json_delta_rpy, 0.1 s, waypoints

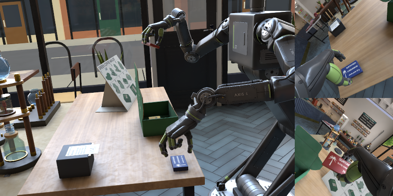R 490 -245 1151, 42 11 -90, 87 22 43, 51, tips 15 13 124, 24 79 125, 6 79 125, -10 43 56, -22 42 51. L 495 398 838, -1 -1 -100, -100 6 0, 70, tips 15 -4 124, 24 -89 126, 7 -89 126, -10 -40 66, -22 -39 60. Base. Camera 673 1318 1329, -9 -95 -29, -99 11 -7

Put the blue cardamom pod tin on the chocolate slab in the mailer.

{"right": {"position": {"x": -0.4, "y": 0.3, "z": 0.5}, "rotation": {"roll": -0.1, "pitch": 0.7, "yaw": 0.1}, "grip": 0.38, "thumb": {"thumb_x": 0.9, "thumb_y": 18.1, "thumb_z": -2.8}, "index": {"index_x": -1.0, "index_y": -9.2, "index_z": -1.0}, "middle": {"middle_x": 0.1, "middle_y": -8.1, "middle_z": -1.2}, "ring": {"ring_x": -0.1, "ring_y": 0.2, "ring_z": -0.1}, "little": {"little_x": 0.3, "little_y": 0.0, "little_z": 0.0}}, "left": {"position": {"x": 0.6, "y": -1.5, "z": -22.1}, "thumb": {"thumb_x": 0.3, "thumb_y": 0.2, "thumb_z": 0.0}, "index": {"index_x": 0.0, "index_y": -0.2, "index_z": 0.0}, "middle": {"middle_x": 0.0, "middle_y": -0.2, "middle_z": 0.0}, "ring": {"ring_x": -0.1, "ring_y": -0.3, "ring_z": -0.6}, "little": {"little_x": 0.5, "little_y": 0.0, "little_z": -0.3}}, "base": {"forward": -0.1, "left": -0.1, "turn_left": 0.0}}
